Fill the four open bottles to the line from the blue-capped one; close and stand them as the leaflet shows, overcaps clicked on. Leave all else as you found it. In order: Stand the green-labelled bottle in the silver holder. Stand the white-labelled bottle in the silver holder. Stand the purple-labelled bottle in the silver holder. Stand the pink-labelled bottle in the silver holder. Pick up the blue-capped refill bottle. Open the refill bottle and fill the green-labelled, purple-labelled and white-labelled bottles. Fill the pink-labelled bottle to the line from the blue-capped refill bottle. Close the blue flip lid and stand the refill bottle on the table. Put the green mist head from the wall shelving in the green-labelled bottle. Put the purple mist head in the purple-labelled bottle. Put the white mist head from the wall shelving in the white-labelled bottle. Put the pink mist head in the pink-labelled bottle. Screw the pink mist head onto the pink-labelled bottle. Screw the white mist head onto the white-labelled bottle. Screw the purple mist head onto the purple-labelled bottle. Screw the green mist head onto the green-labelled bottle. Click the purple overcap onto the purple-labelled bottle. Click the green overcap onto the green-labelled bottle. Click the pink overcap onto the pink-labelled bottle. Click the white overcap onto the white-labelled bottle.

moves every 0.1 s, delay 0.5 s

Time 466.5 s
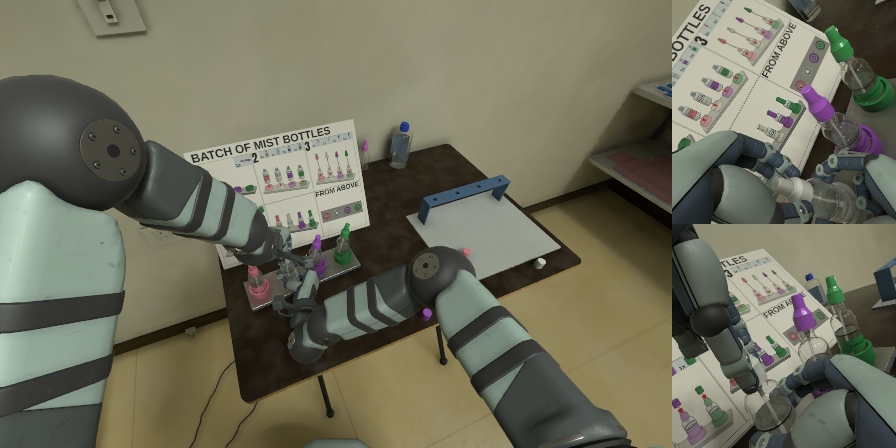C548 R468650351430524567569500572028t513518605i520559605m505559605r492534555e534589306 L468637348500600500498500400017t513475605i520444606m505446606r492466556e451528292 E500548

Lr500500498
Rt502527491i498487496m499487496r500500498
Lr500500498
hold
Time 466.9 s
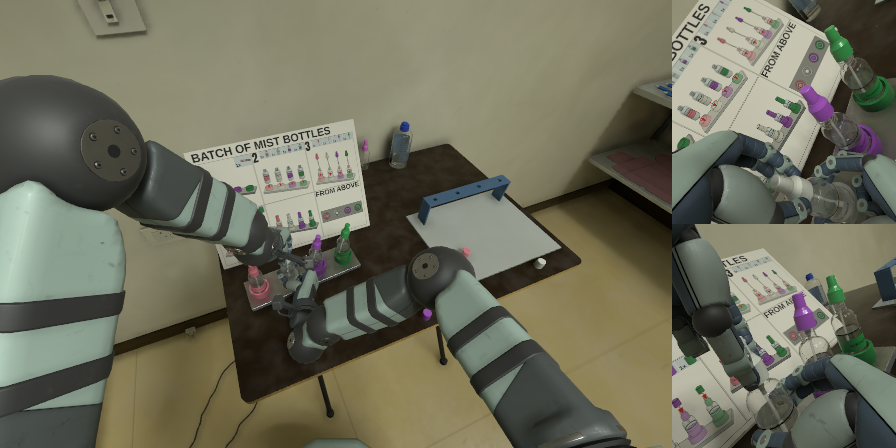C548 R468650351430524567569500572024t513521604i520557605m505558605r492534552e534589305 L468637348500600500498500400014t513473604i520445605m506447605r492466553e452528292 E500548

Rr500501498
Lr500499498
hold
hold
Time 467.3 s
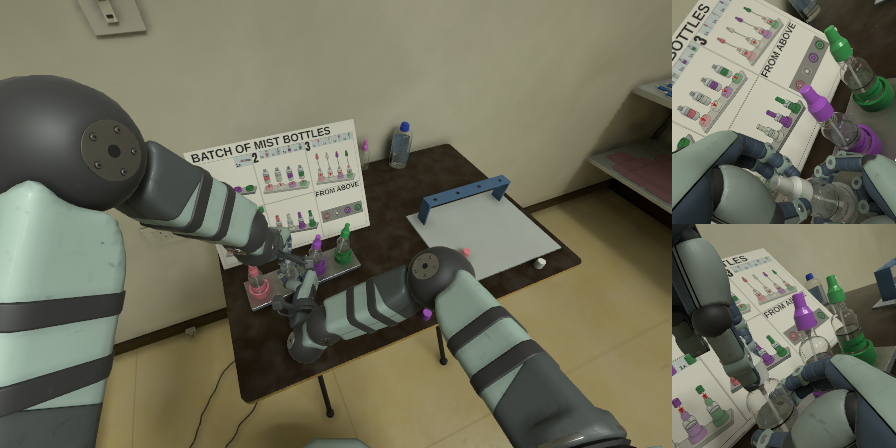C548 R468650351430524567569500572024t513520604i520556605m505558605r492534550e534589305 L468637348500600500498500400014t513473604i520445605m505448605r492466551e452528292 E500548

Rr500501499 L500500499500509500500t501487496m500505498r500499499
L500500499499528501500t501488496i499508498
L500501499499543501500t501489497i499507498m500504499
L500501500500549500500t500487496i499508498
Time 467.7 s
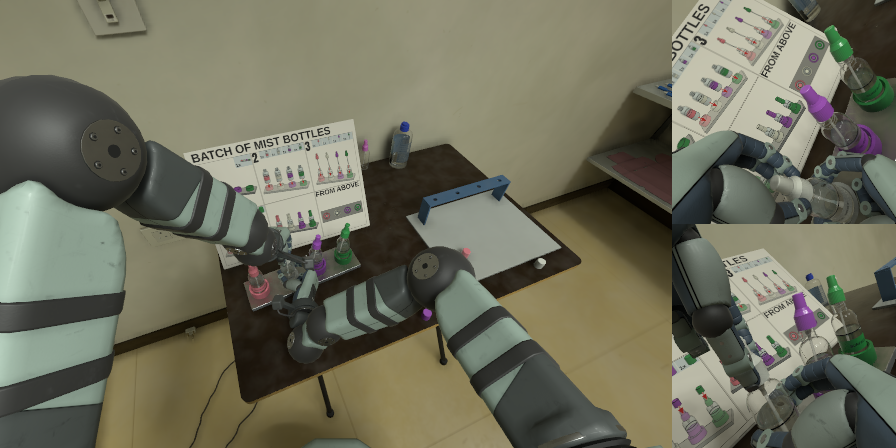C548 R468650351430524567569500572024t513520605i520556605m505557605r492535548e534589305 L468637348500600500498500400014t513473604i520445605m505448605r492466549e452528292 E500548

L500501499500550500500t500486495i499509497m500505498
L501501498500550501500t500485494i499510497
L501501498500550501500
L501501498500550501500
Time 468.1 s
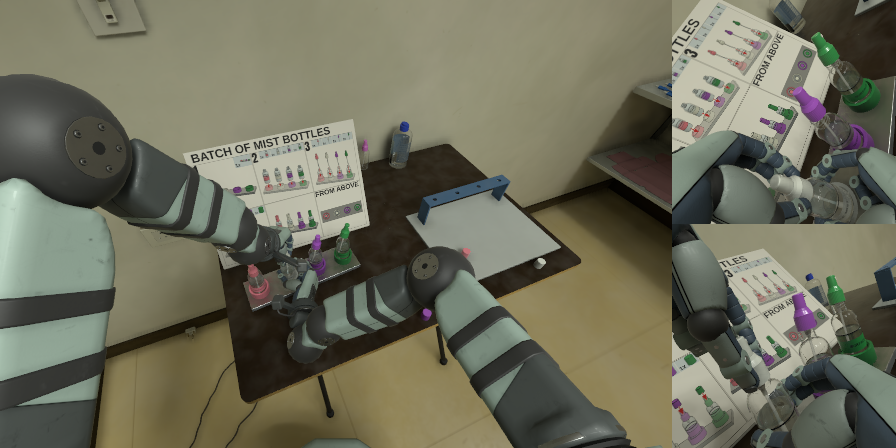C548 R468650351430524567569500572024t513520605i520556605m505557605r492536547e534589305 L468637348500600499480499402014t513473604i520445605m505448604r492464547e446528293 E500548

L501501498500550501500
L501501497500549501500
L501500497500549501500
L502501497500549501500
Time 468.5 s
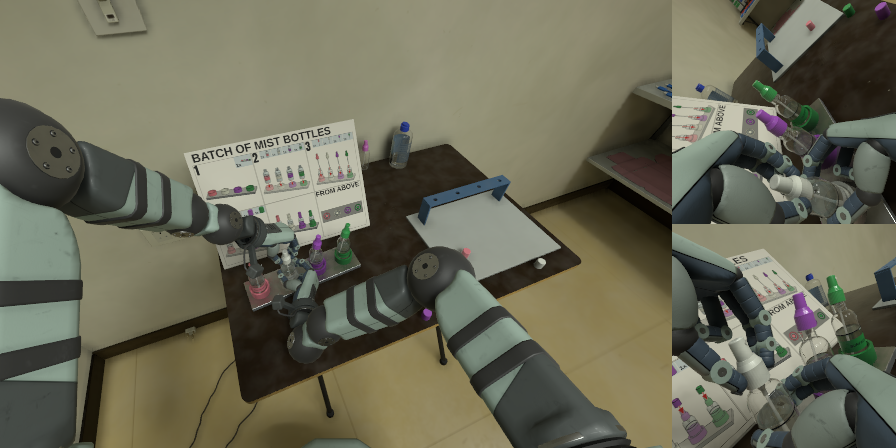C548 R468650351430524567569500572024t513520605i520556605m505557605r492536547e534589305 L468637348499600500415499447014t513473604i520445605m505448605r492464547e434535297 E500548

L502501497501550502500
R502500499 L501501497501550502500
L501501497501549502500
L501501497501548501500
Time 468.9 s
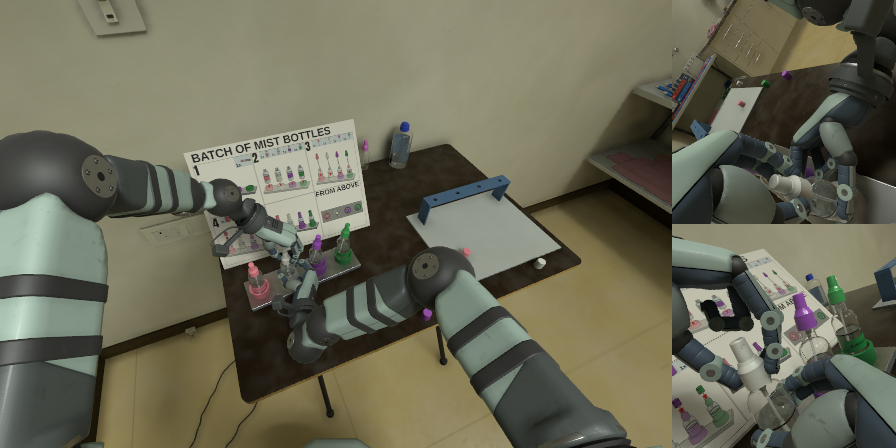C548 R468650351430524567569500572023t513520605i520555605m505557605r492536547e534589305 L468638348499600502400499508014t512472603i520445605m505448605r492464547e434544302 E500548

L502501497501549501500
L502500497501549502500
L502500497501548502500t503485495
L502500497501549502500
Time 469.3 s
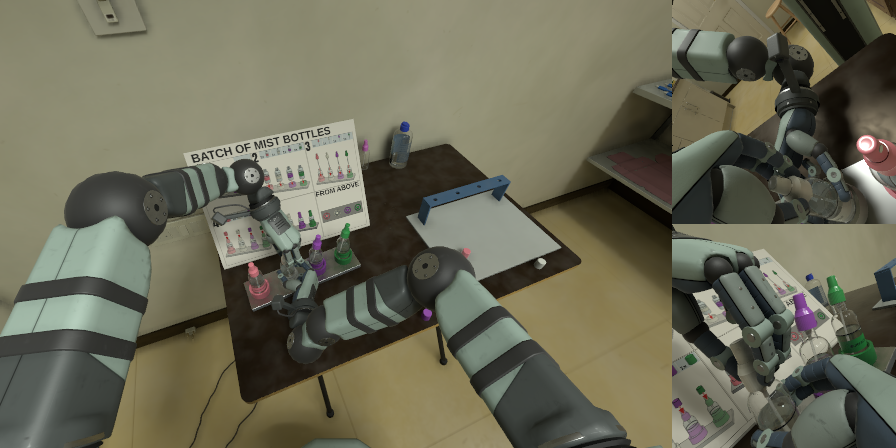C548 R468650350430524567569500572023t513520605i520555605m505557605r492536547e534589305 L468638348500600504439497579014t512473603i520445605m505448605r492464547e440564308 E500548

L502500497501540501500
L502500498501521501500
hold
L500500498
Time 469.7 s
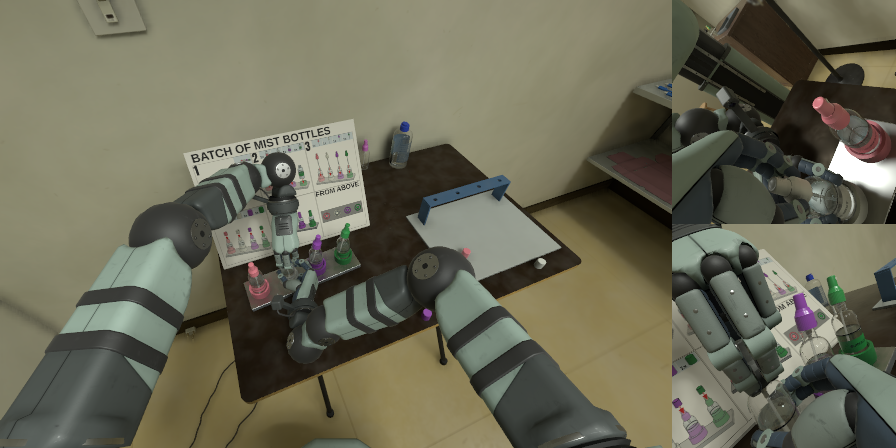C548 R468650350430524567569500572023t513520605i520555605m505557605r492536547e534589305 L469638348503600505497495600014t511473603i520446605m505448605r492464547e447572309 E500548

hold
hold
hold
hold
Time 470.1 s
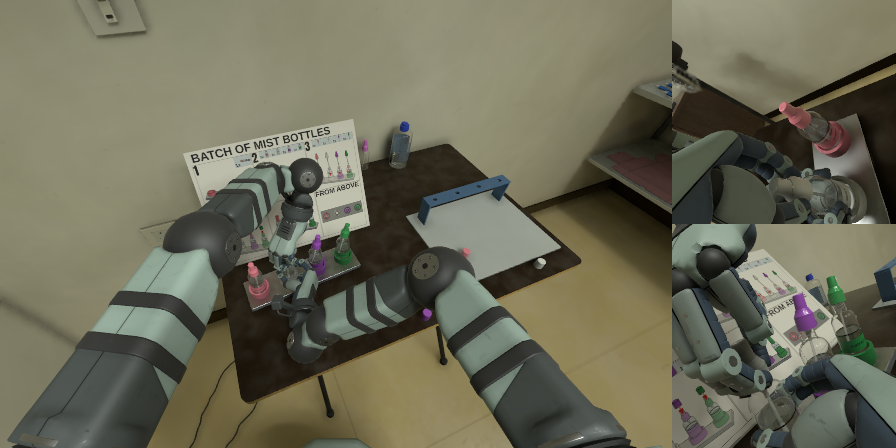C548 R468650351430524567569500572023t513520605i520555605m505557605r492536547e534589305 L469638348504600505550494586014t513473604i520446605m505448604r492464547e455574308 E500548

hold
Lt501491497i499505498m500502499
Lt500499500i500501500m500501500
Lt500501500i500499500m500499500
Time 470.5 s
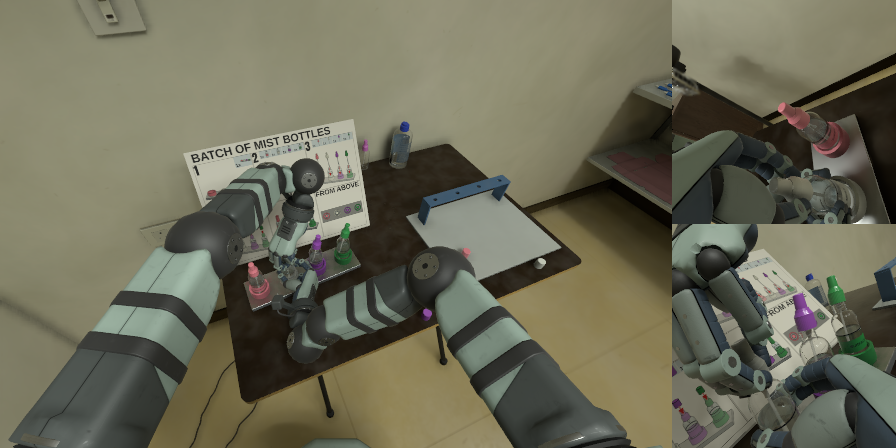C548 R468650351430524567569500572023t513520605i520555605m505557605r492536547e534589305 L469638348504600505550494586014t513473604i520446605m505449604r492464547e455574308 E500548

hold
Lt500500499i500499500m500498500
Li500498500m500498500
Lt500504500i500495500m500495500
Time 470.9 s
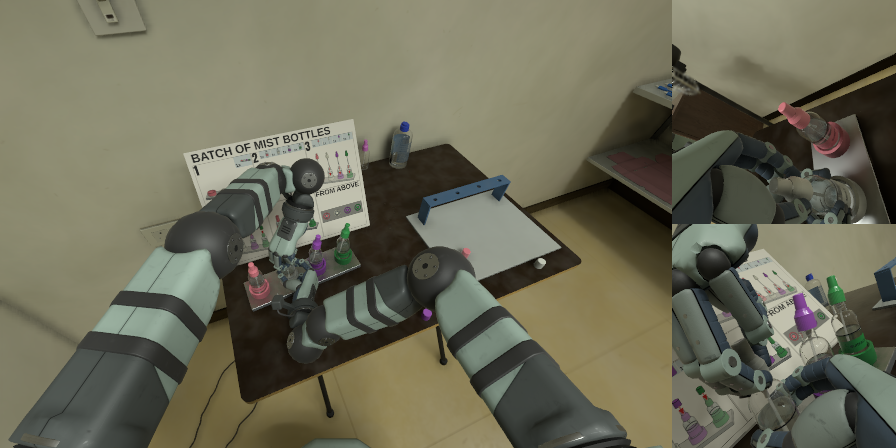C548 R468650351430524567569500572023t513520605i520555605m505557605r492536547e534589305 L469638348504600505550494586014t513474604i520446605m505449604r492464547e455574308 E500548

Lt500509500i500492500m500490500r500501504
Lt500510501m500491501r500502505
Lt500506501i500497501r500501506
Lr500501505
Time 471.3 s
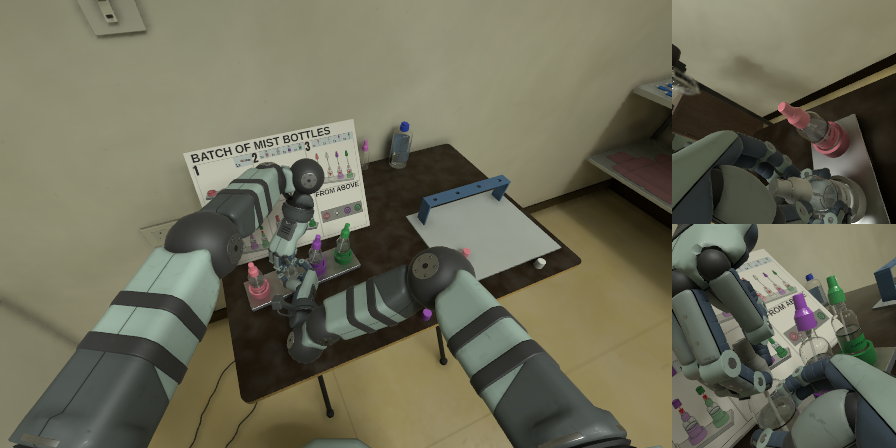C548 R468650351430524567569500572023t513520605i520555605m505557605r492536547e534589305 L469638348504600505550494587018t513476604i520444605m505447604r492464547e455574308 E500548

hold
Lt500499500
L501498498e502496501
Le502494501
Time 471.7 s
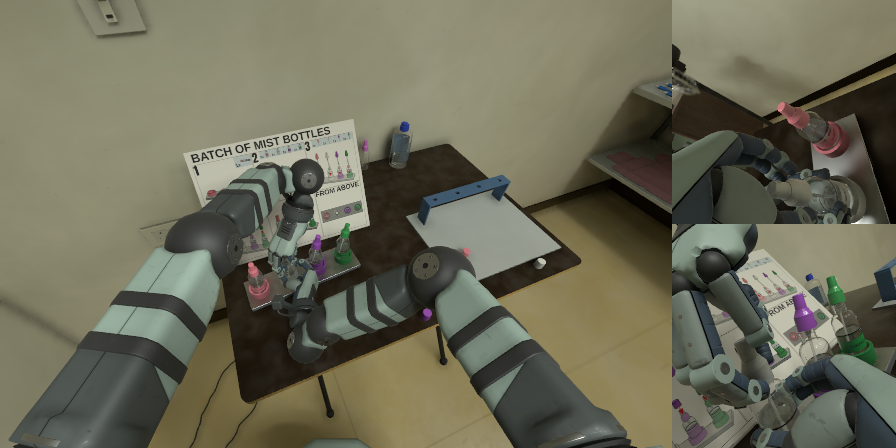C548 R468650351430524567569500572023t513520605i520555605m504557605r492536547e534589305 L469638348504600505550494587033t513483604i520437605m505439605r492466550e455574308 E500548

L501498498i500500499
L500499498500496500500e500496500
L500500499499487500500e498493500
L500501499498475499500
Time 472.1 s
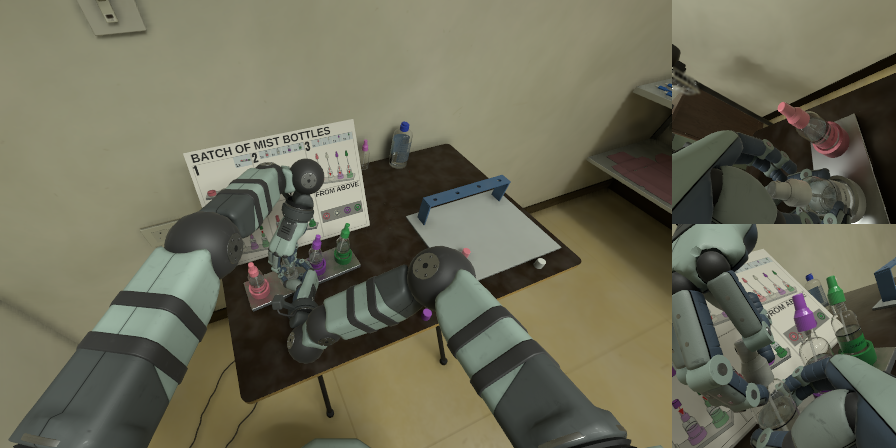C548 R468650351430524567569500572023t513520605i520555605m504557605r492536547e534589305 L469638348504600505550494587036t513485605i520437606m505437605r492467555e455574308 E500548

L499501498498464499500
L498499499498456499500
L499499498498453499500
L499499498498454500500
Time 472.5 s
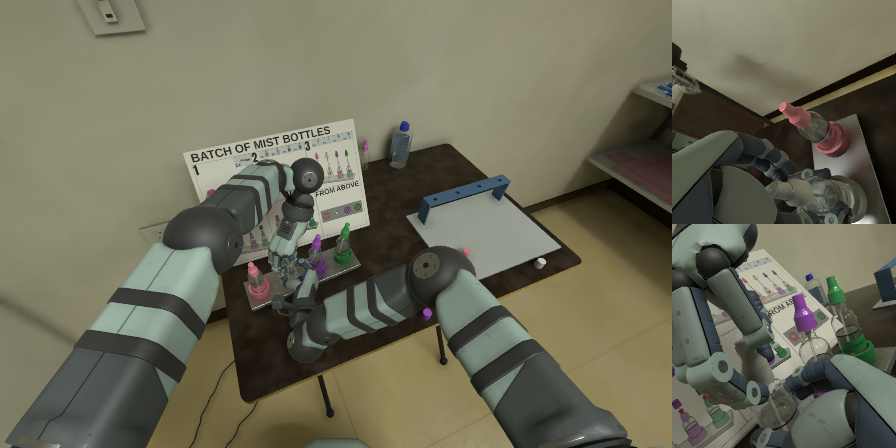C548 R468650351430524567569500572023t513520605i520555605m504557605r492536547e534590305 L469638348504600505545494589036t513485605i520437605m505437605r492467555e455570308 E500548

L500499499499454500500
L500500499499454500500
L500499499499454500500
L500499499499454500500
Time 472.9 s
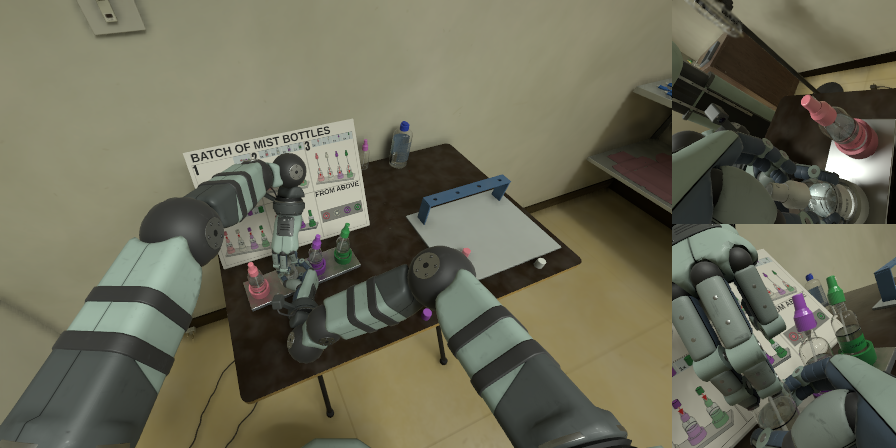C548 R468649351430524567569500572023t514521605i520555605m504557605r492536547e534589305 L469638348502600503491497600036t513485605i520437605m505437605r492467555e446567308 E500548

L500499499500455500500
L500499499500454499500
L500499499501454499500e479476486
L500499499501454500500
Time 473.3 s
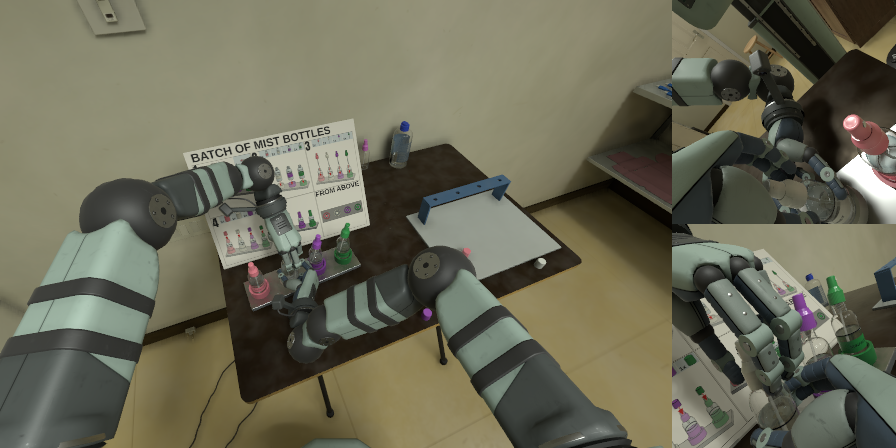C548 R468649351430524567569500572023t514521605i520555605m504557605r492536547e534589305 L469638348500600501435499576036t513485605i520437605m505437605r492467555e437559307 E500548

L500499499501454500500
L500499499501454500500
L500499500501453500500
L501499500501454500500
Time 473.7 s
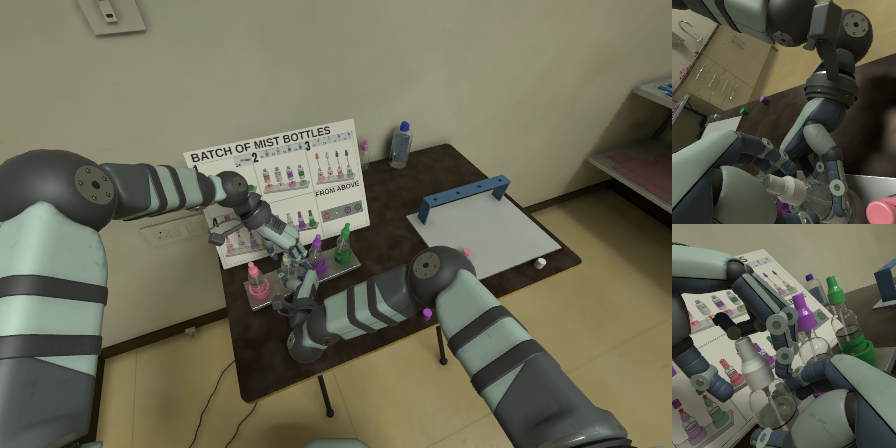C548 R468649351430524567569500572023t514521605i520555605m504557605r492536547e534589305 L468638348500600500402500517036t513485605i520437605m505437605r492467555e429547302 E500548

L502499500501455500500
L501499500500454500500
L501498500501453499500
L502498500501462500500
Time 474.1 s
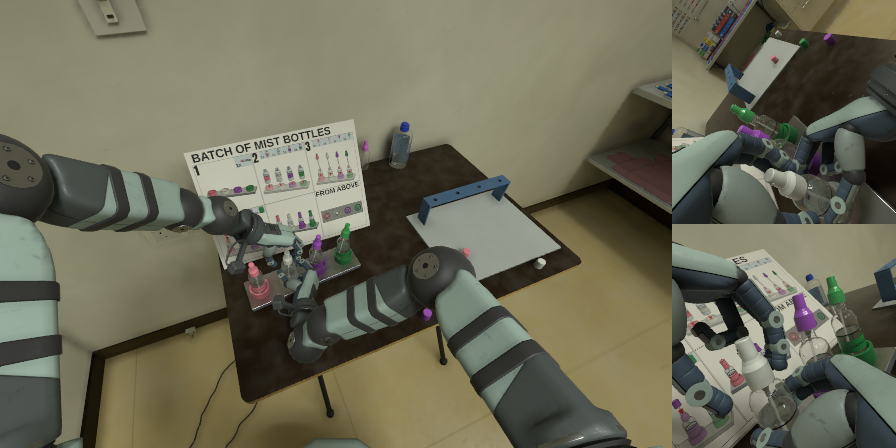C548 R468650351430524567569500572023t514521605i520555605m504557605r492536547e534589305 L468638348500600500413500451036t513485605i520437605m505437605r492467555e423538296 E500548

L502499499501481500500
hold
hold
hold
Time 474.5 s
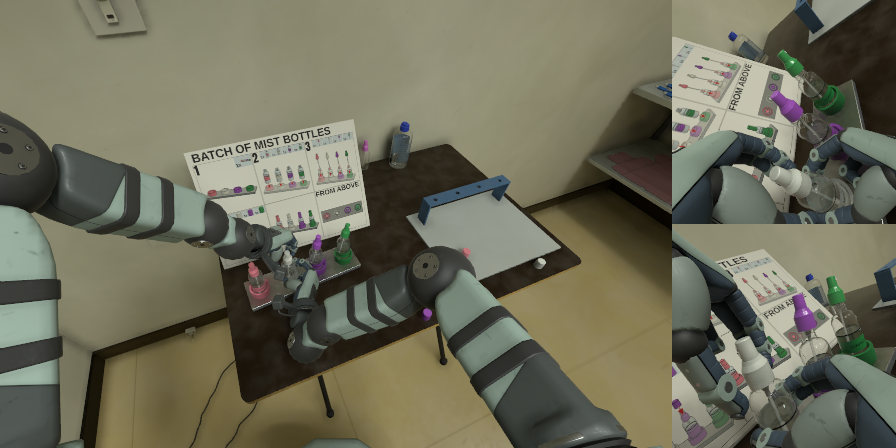C548 R468650351430524567569500572023t514521605i520555605m504557605r492536547e534589306 L468639348500600499465499406036t513485605i520437605m505437605r492467555e431532295 E500548

hold
hold
hold
L502500500
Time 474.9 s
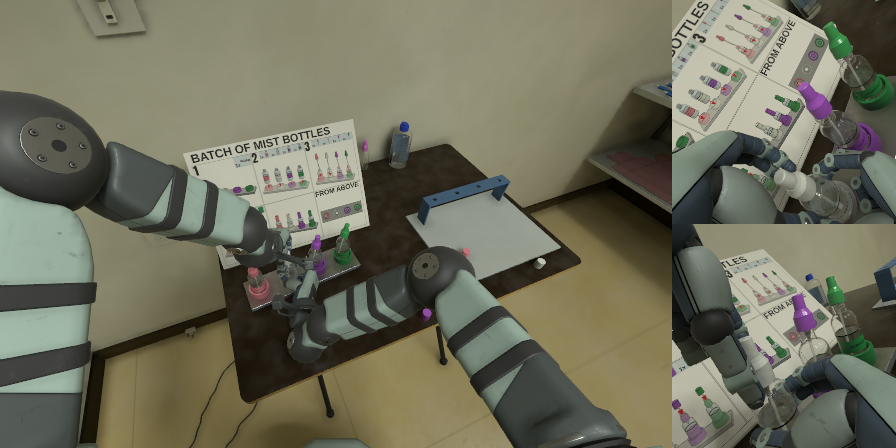C548 R468650351430524567569500572023t514521605i520555605m504557605r492536547e534589305 L468638348500600500499500400036t513485605i520437605m505437605r492467555e440531296 E500548

hold
L501499499
hold
hold
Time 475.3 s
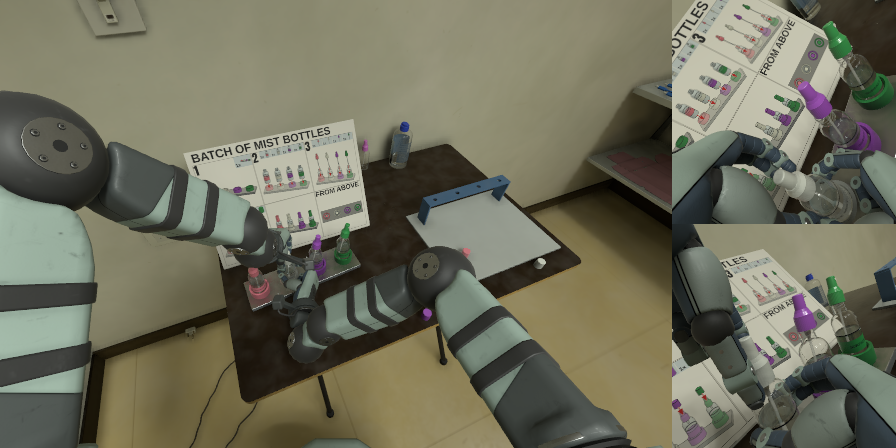C548 R468650351430524567569500572023t514521605i520555605m504557605r492536547e534589305 L468638348500600500499500400036t513485605i520437605m505437605r492467555e440531296 E500548

hold
hold
hold
hold
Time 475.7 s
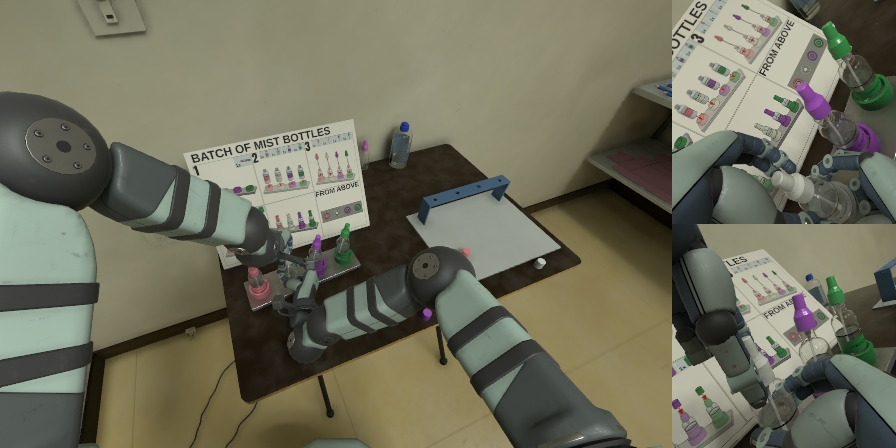C548 R468650351430524567569500572023t514521605i520555605m504557605r492536547e534589305 L468639348500600500499500400036t513485605i520437605m505437605r492467555e441532296 E500548

hold
hold
hold
hold
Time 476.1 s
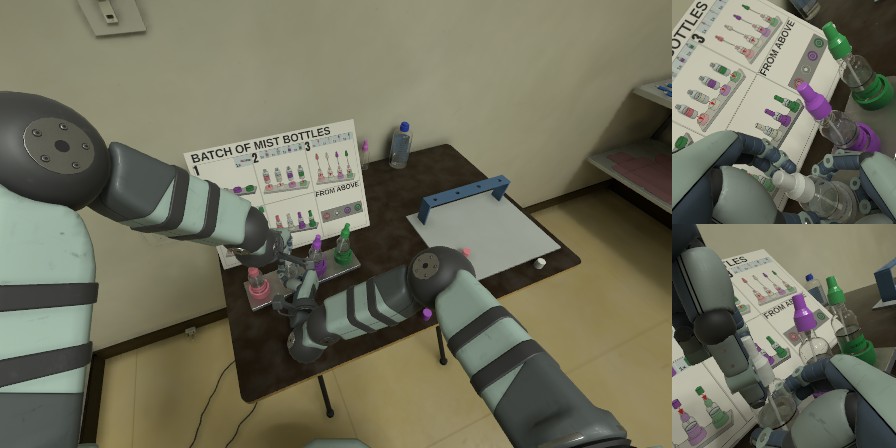C548 R468650351430524567569500572023t514521605i520555605m504557605r492536547e534589305 L468638348500600500499500400036t513485605i520437605m505437605r492467555e441532296 E500548

hold
hold
hold
hold
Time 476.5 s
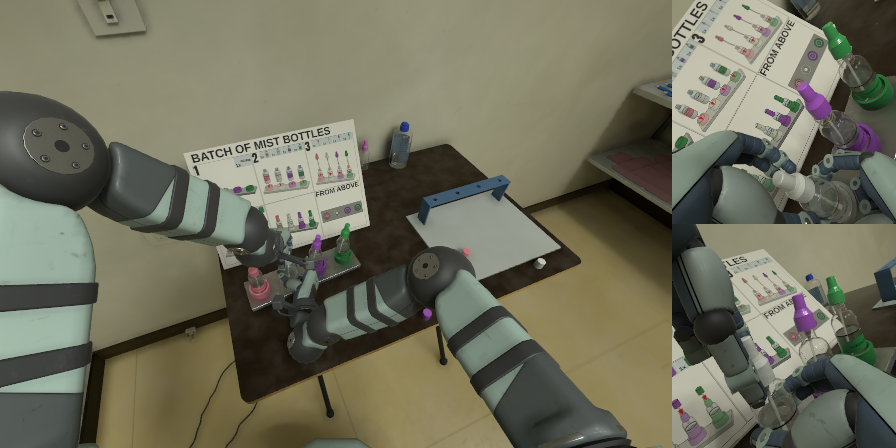C548 R468650351430524567569500572023t514521605i520555605m504557605r492536547e534589305 L468638348500600500499500400036t513485605i520437605m505437605r492467555e441532296 E500548

hold
hold
hold
L503499499
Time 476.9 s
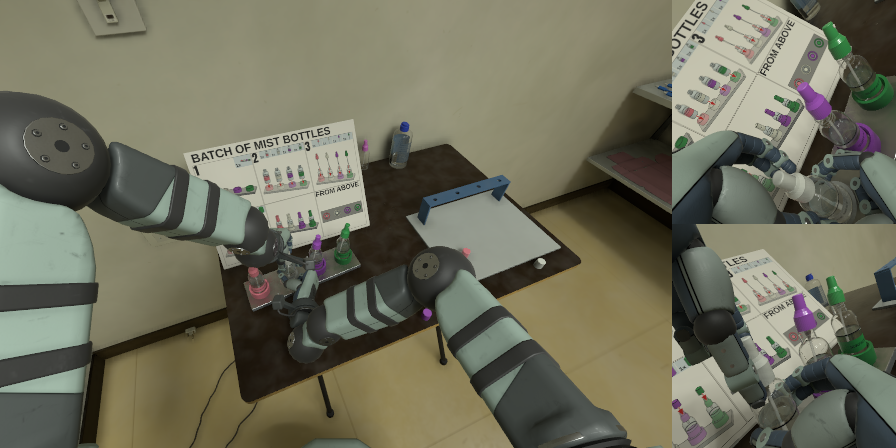C548 R468650351430524567569500572023t514521605i520555605m504557605r492536547e534589305 L468638348500600500499500400036t513485605i520437605m505437605r492467555e441532296 E500548

L505499499
L505499499
hold
hold
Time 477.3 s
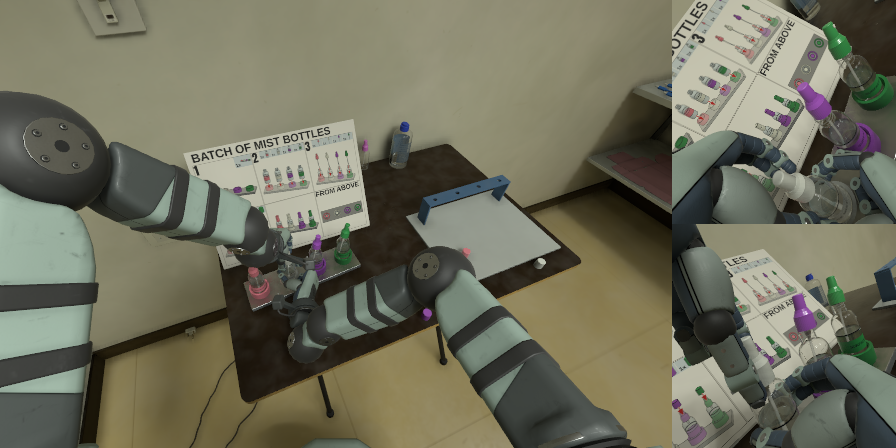C548 R468650351430524567569500572023t514521605i520555605m504557605r492536547e534589305 L468638348500600500499500400036t513485605i520437605m505437605r492467555e441532296 E500548

hold
hold
hold
hold
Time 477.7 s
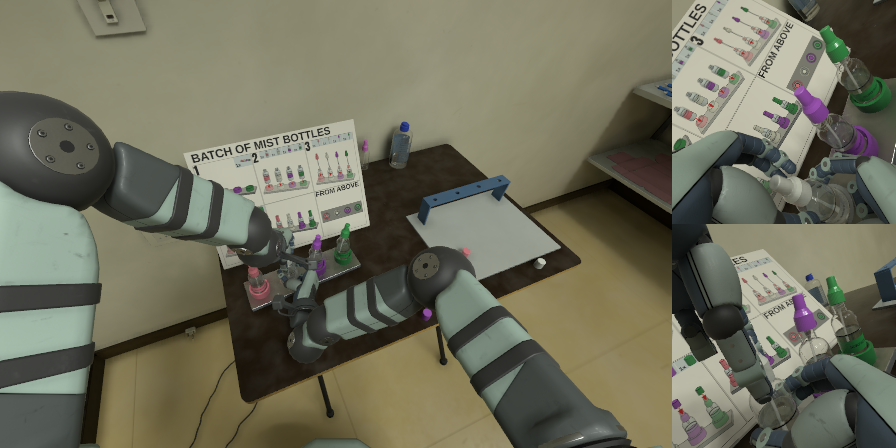C548 R468650351430524567569500572023t514521605i520555605m504557605r492536547e534589305 L470638348500600500499500400036t513485605i520437605m505437605r492467555e442532296 E500548

Lt500499500m501501500
Lt500496500i500503500m501504500
Lt500495500i500504500m500505500
Lt500495500i500504500m500505500
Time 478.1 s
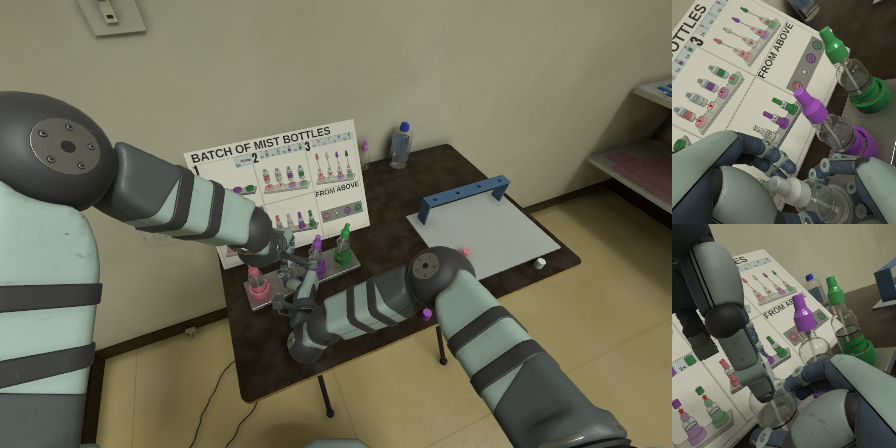C548 R468650351430524567569500572023t514521605i520555605m504557605r492536547e534589305 L470638348500600500499500400036t513485605i520437605m505437605r492467555e442532296 E500548

Lt500495500i500504500m500505500
Lt500496500i500504500m500505500
Lt500496500i500504500m500505500
Lt500496500i500504500m500505500
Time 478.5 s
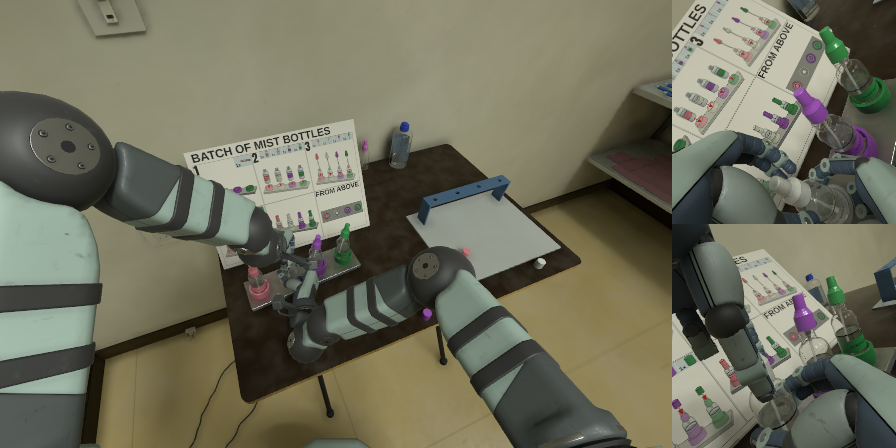C548 R468650351430524567569500572023t514521605i520555605m504557605r492536547e534589305 L470638348500600500499500400032t513483605i520438605m506439605r492467555e442532296 E500548

Lt500496500i500504501m500505500
Lt500501500i500504501m500500499
Lt500498499i500501500m500502499
Lt501488496i499504498m500506497r500500499
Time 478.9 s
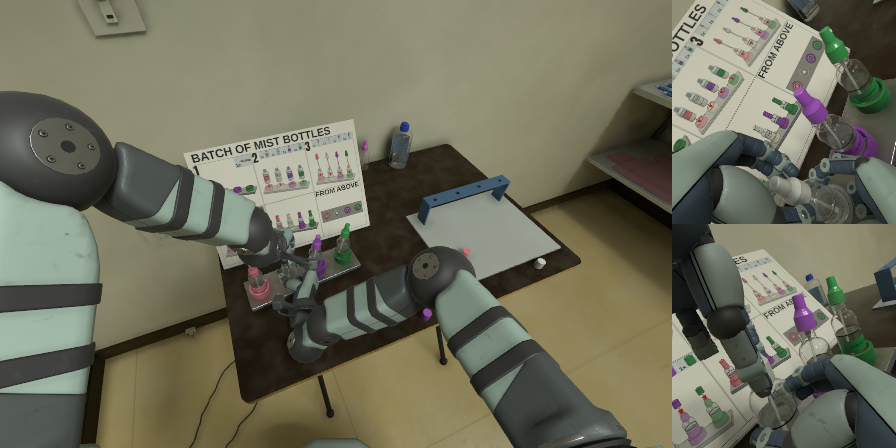C548 R468650351430524567569500572023t514521605i520555605m504557605r492536547e534589305 L470638348500600500499500400021t513477605i520443605m505445605r492467555e442532296 E500548

Lt502480494i499507497m499510497r500500498
Lt501481494i499508497r500500497
Lt501483495
L500499499499514500500r500500498
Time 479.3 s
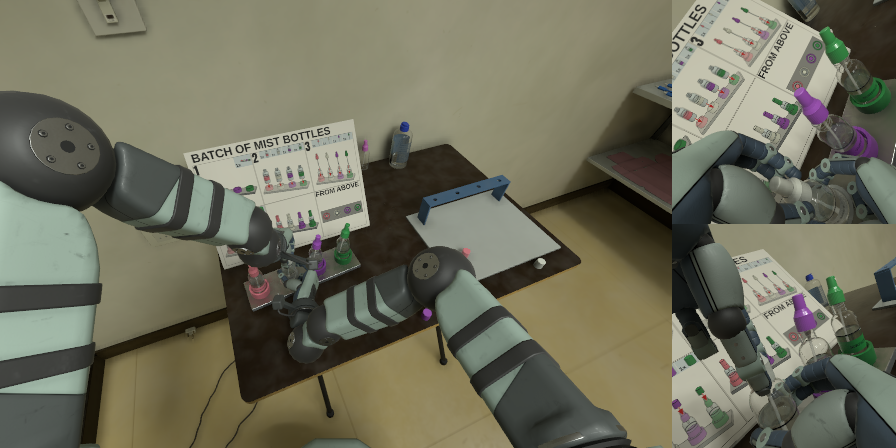C548 R468650351430524567569500572023t514521605i520555605m504557605r492536547e534589306 L470638348500600500499500400018t513477605i520447606m505447606r492467555e442532296 E500548

L500500499499534501500m500508496r500500498
L499500499499546501500t502483494i498509497r500500498
L499500499500548500500t502480493i498510497m500509496r500500498
L501500500500550500500t502478491i498511496m500510495r500500498
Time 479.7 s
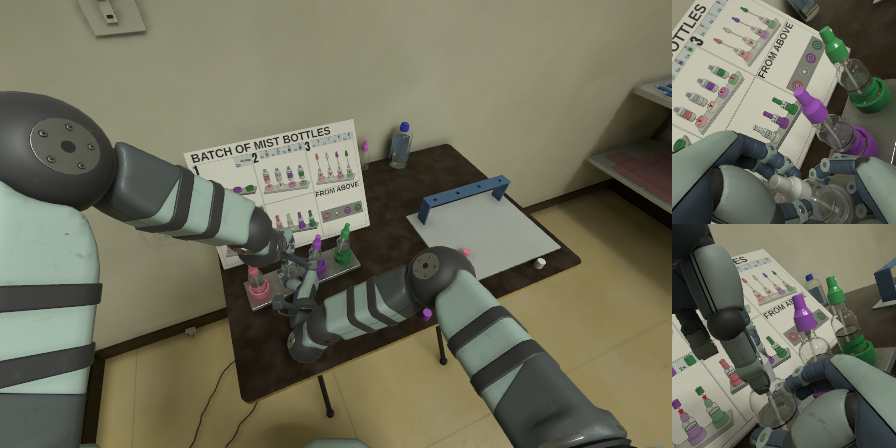C548 R468650351430524567569500572023t514521605i520555605m504557605r492536547e534589305 L470638348500600500499500400014t512474604i520447605m505449605r492466553e442532296 E500548

L501499499500549500500t502477491i498512496r500499498
L501499499500549500500
L501499499501549501500m500511495
L502499498501550501500i498513495r500499499
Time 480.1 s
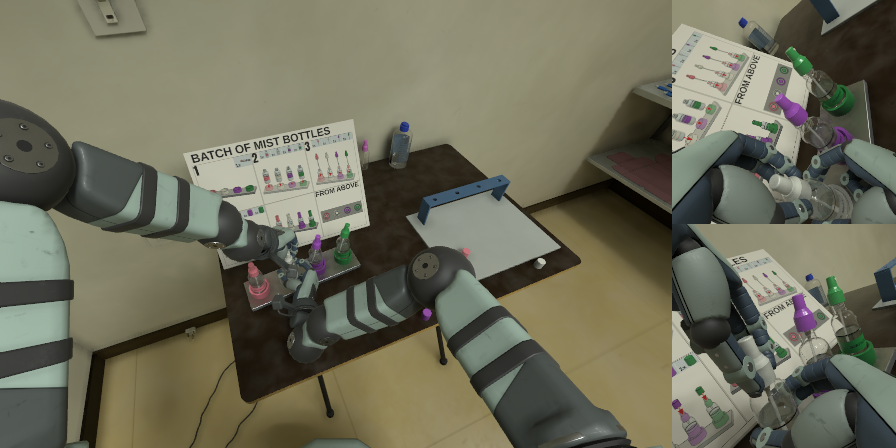C548 R468650351430524567569500572023t514521605i520555605m504557605r492536547e534589306 L470638348499600499459499409014t513474604i520446605m505449605r492466551e432532295 E500548

L502499498500549501500
L502499498500549501500
L502499497501549501500
L502499497501548501500t501478491r499499499
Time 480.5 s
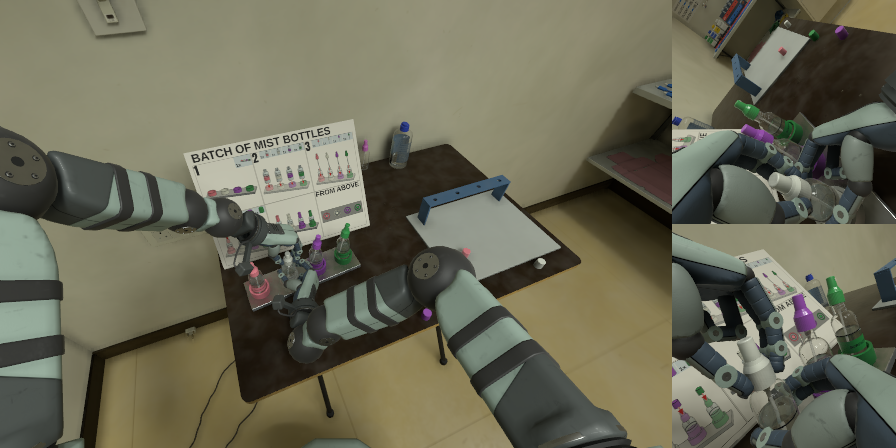C548 R468650351430524567569500572022t514521605i520555605m504557605r492536547e534589306 L470638348499600500409499459013t513473604i520446605m505449605r492466548e425538297 E500548

L501499497501549502500
L501499497501549502500
L502499496501548502500
L501499496501548501500
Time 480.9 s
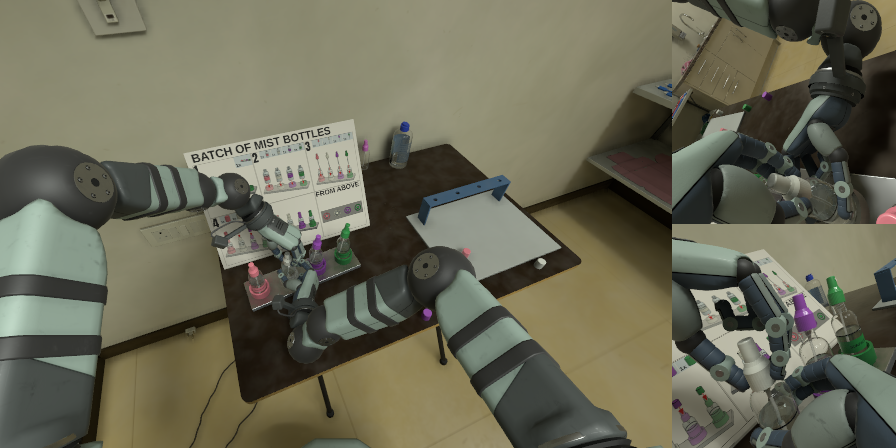C548 R468650351430524567569500572022t514521605i520554605m504557605r492536547e534589305 L470638348499600502405498532013t513473604i520446605m505449606r492465547e432548303 E500548

L501499497501548501500
L501499497501547502500
L502499497502547502500
L502499497502534501500
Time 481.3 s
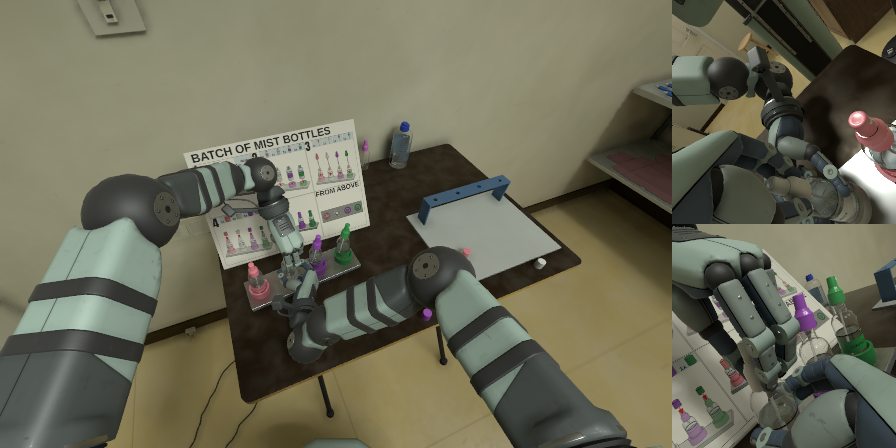C548 R468650350430524567569500572022t514521605i520554605m504557605r492536547e534589305 L470638348501600505459495591013t513473604i520446605m505449606r491464547e445563308 E500548

L501499498501515501500
Lt501481493i498510497m499509496
Lt500484495i499509498m500507497
hold
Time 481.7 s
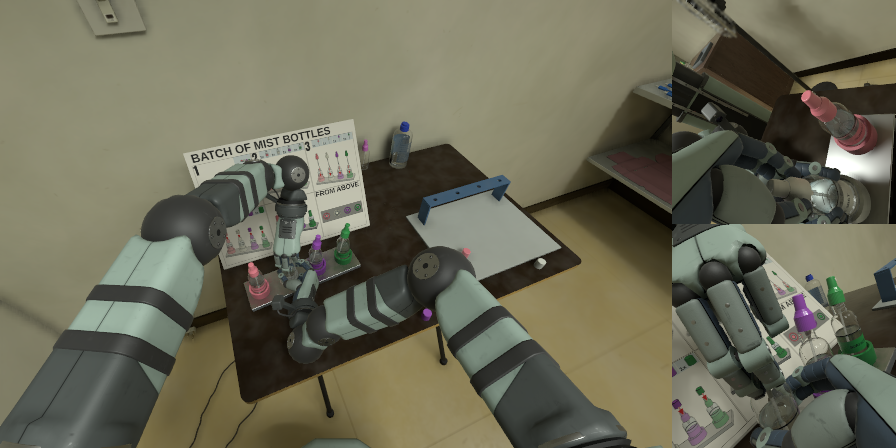C548 R468650350430524567569500572022t514521605i520554605m505557605r492536547e534589305 L470639347503600506521494598013t513474604i520447605m505449605r491464547e453568308 E500548

hold
Lt500483494
Lt500489497i499505498m499504498
L500498498t500498500i500501500m500501500
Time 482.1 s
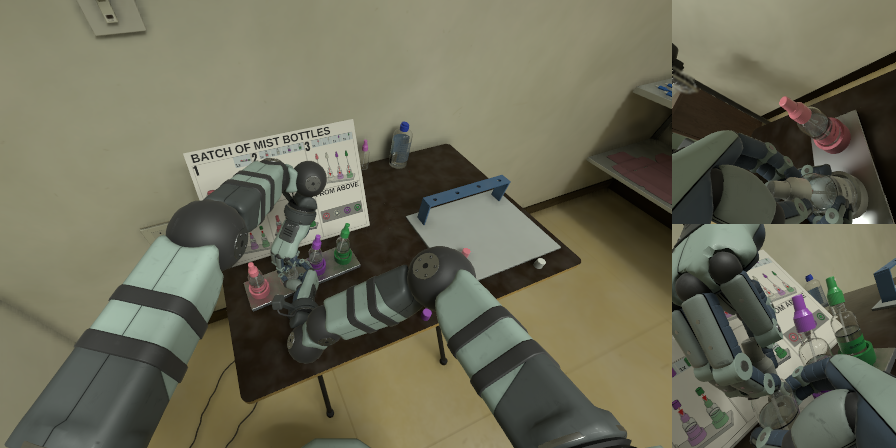C548 R468650351430524567569500572022t514521605i520554605m505557605r492536547e534589305 L470639347504600506550493586013t513474604i520447605m505450605r491464547e458569307 E500548

Lt500501500i500499500m500499500
hold
Lt500500499i500499500m500499500
Li500498500m500499500
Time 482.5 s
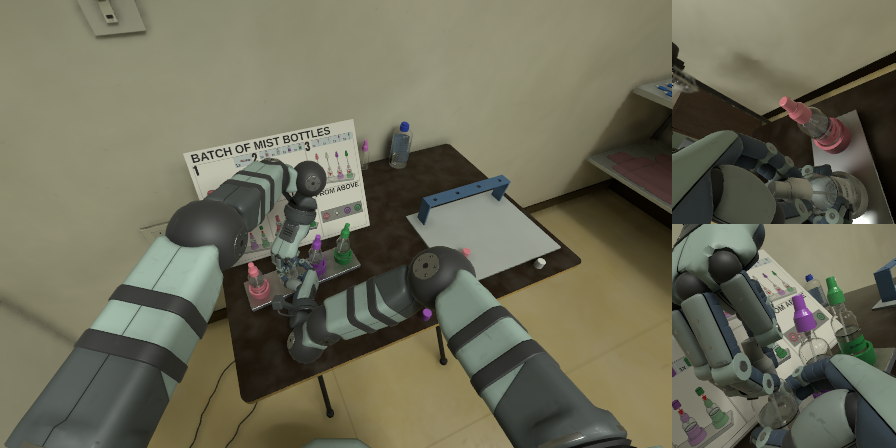C548 R468650351430524567569500572022t514521605i520554605m504557605r492536547e534589305 L470639347504600506550493587014t513475605i521447605m506450605r491464547e458569307 E500548

Lt500503500i500495500m500496500
Lt499507500i499493500m500491500r500501503
Lt499509500i499491500m500489500r500501504
Lt500506500i499495500r500501504
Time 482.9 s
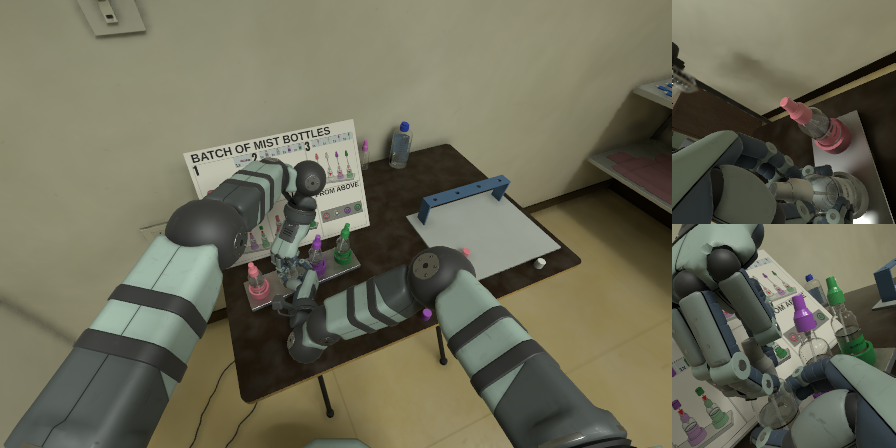C548 R468650351430524567569500572022t514521605i520554605m504557605r492536547e534589305 L470638347504600506549493587018t513477605i521446605m506448606r491464547e458568307 E500548

Lt500502500i500498500m500496499r500501505
hold
Lr501501504
hold
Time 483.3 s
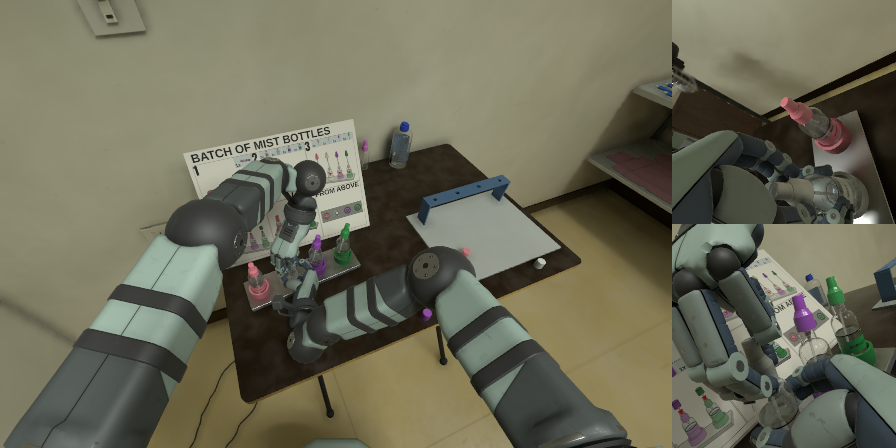C548 R468650351430524567569500572022t514521605i520554605m504557605r492536547e534589305 L470638347504600506549493587025t513480605i521441605m506444606r491464547e458568307 E500548

hold
L500498499
L500498499499496500500
L500500499499488500500
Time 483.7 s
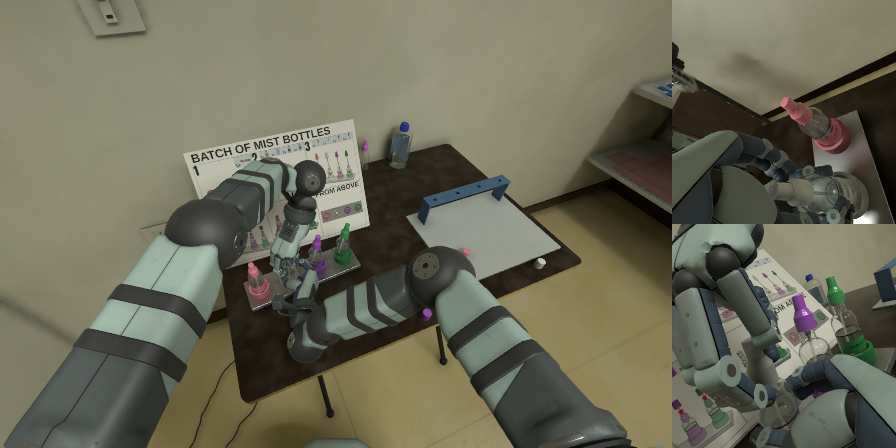C548 R468650351430524567569500572022t514521605i520554605m504557605r492536547e534589305 L470638347504600506549493587037t513485605i520436605m506436605r491466553e458568307 E500548

L500502498498477499500
L500501498498465499500
L499500499498456499500
L499499499498454499500
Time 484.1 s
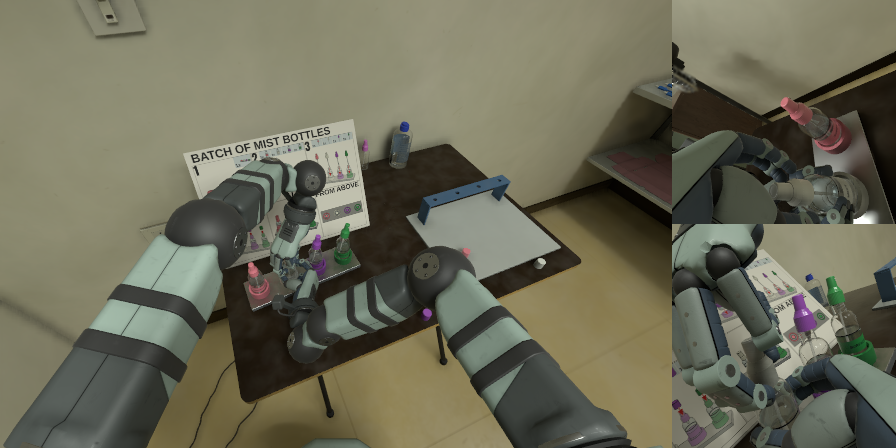C548 R468650351430524567569500572022t514521605i520554605m504557605r492536547e534589305 L470638347504600506549493587036t513485605i520436605m506436605r492466555e458568307 E500548

L499499499498454499500
L500499499498455499500
L500498500499454499500
L499499500499454500500
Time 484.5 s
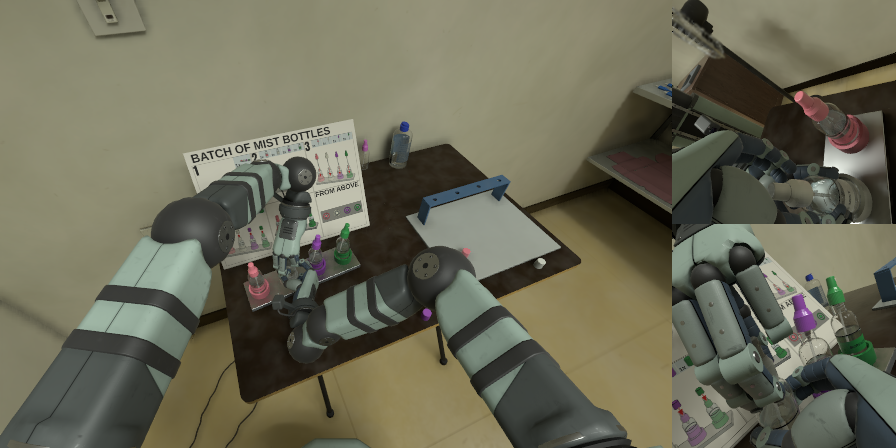C548 R468650351430524567569500572022t514521605i520554605m504557605r492536547e534589305 L470639347503600504518495598036t513485605i520436605m506436605r492466555e453568308 E500548

L499499499499454500500
L500499499499454499500
L500499500500454499500
L500499500500454500500
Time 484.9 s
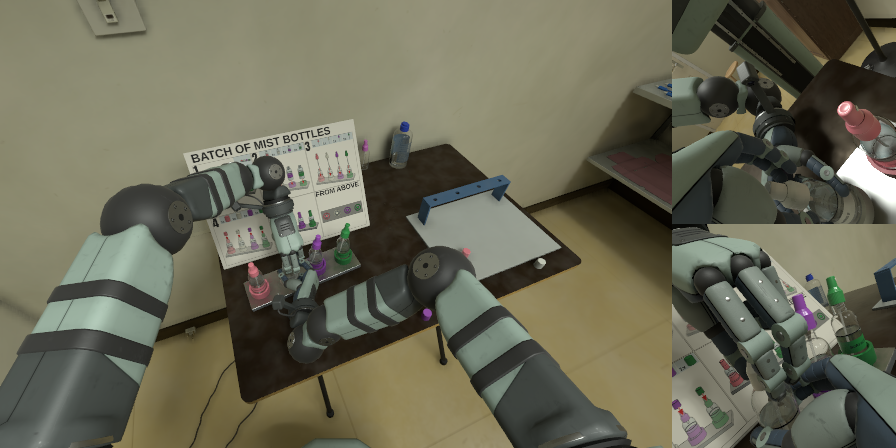C548 R468650351430524567569500572022t514521605i520554605m504557605r492536547e534589305 L470639347501600502451499587036t513485605i520436605m506436605r492466555e441562308 E500548

L500499500500454500500
L500499500501454500500
L500499500501454500500e492484489
L500499500501454500500
